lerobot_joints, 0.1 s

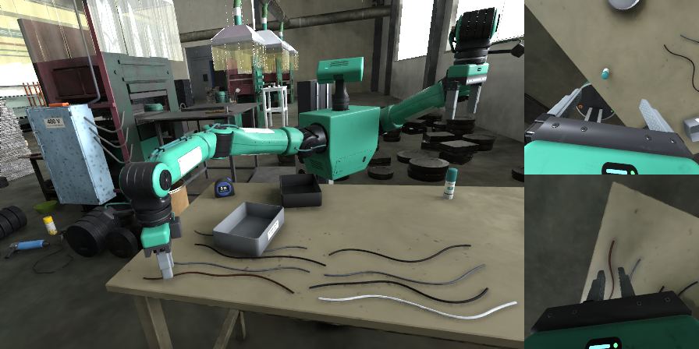R joints -16 103 7 47 105 -92 -114, 387 -894 25, -1 0 -100, -96 28 1, 25. L joints 116 -3 -74 58 -74 115 -112, 570 -96 272, 0 0 -100, 0 -100 0, 110. Torso joints 429. Camera 912 -938 398, -81 47 -34, 52 85 -8
{"right_j1.pos": -15.9, "right_j2.pos": 103.1, "right_j3.pos": 6.5, "right_j4.pos": 47.4, "right_j5.pos": 105.2, "right_j6.pos": -91.6, "right_j7.pos": -113.7, "right_grip.pos": 22, "left_j1.pos": 116.1, "left_j2.pos": -3.1, "left_j3.pos": -73.7, "left_j4.pos": 57.9, "left_j5.pos": -74.1, "left_j6.pos": 115.2, "left_j7.pos": -111.7, "left_grip.pos": 100, "t1.pos": 428.6}

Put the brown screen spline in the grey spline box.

{"right_j1.pos": -16.2, "right_j2.pos": 102.8, "right_j3.pos": 6.5, "right_j4.pos": 47.6, "right_j5.pos": 105.1, "right_j6.pos": -91.2, "right_j7.pos": -113.6, "right_grip.pos": 22, "left_j1.pos": 116.1, "left_j2.pos": -3.1, "left_j3.pos": -73.7, "left_j4.pos": 57.9, "left_j5.pos": -74.1, "left_j6.pos": 115.2, "left_j7.pos": -111.7, "left_grip.pos": 100, "t1.pos": 428.6}
